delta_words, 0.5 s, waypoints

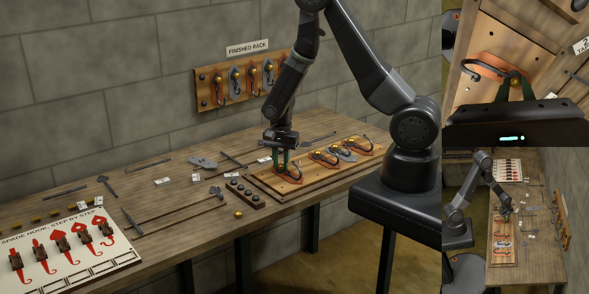R 162 726 1357, 0 100 0, -91 0 42, 24. Base. Camera 1572, -2 43 90, 100 5 0

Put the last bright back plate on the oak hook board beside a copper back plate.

R up 8 cw 1 open 18
